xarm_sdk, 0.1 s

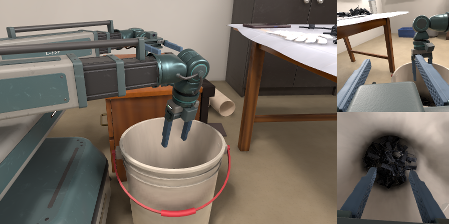R 493 88 299, -13 22 -97, 86 51 0, 58. L 492 326 513, 50 -86 -7, -86 -50 -1, 80. Camera 421 -560 676, 7 91 -41, 100 -8 1
right.set_servo_cartesian([492.9, 88.0, 299.4, -179.9, -14.8, 120.4])
right.set_gripper_position(621)
left.set_servo_cartesian([492.1, 326.0, 512.8, -172.7, -86.0, -67.1])
left.set_gripper_position(850)

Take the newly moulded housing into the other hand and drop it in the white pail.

right.set_servo_cartesian([492.6, 88.1, 299.3, -180.0, -14.8, 120.4])
right.set_gripper_position(850)
